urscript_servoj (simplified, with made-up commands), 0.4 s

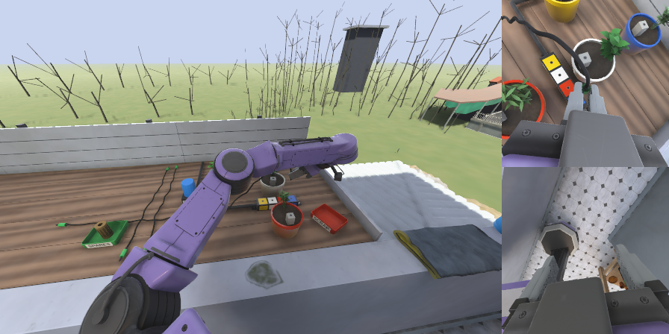R joints 159 -17 -58 79 73 -127 -4, 407 -423 374, 0 0 -100, 0 -100 0, 94. L joints 111 18 66 55 25 141 -111, 634 289 166, -1 66 -75, 99 10 8, 12. Torso joints 732. Base. Head 41 33. Camera 117 59 549, 63 56 -54, 66 -75 0
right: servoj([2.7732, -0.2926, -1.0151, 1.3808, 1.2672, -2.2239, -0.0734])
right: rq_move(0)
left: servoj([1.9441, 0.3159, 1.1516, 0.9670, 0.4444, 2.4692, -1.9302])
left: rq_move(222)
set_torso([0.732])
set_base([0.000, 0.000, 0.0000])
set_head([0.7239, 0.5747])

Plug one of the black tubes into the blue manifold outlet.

right: servoj([2.7744, -0.2932, -1.0150, 1.3821, 1.2675, -2.2249, -0.0731])
left: servoj([1.8509, 0.2135, 1.1027, 0.8737, 0.4554, 2.4492, -1.9559])
left: rq_move(255)
set_base([0.000, 0.000, -0.0002])
set_head([0.7210, 0.5746])
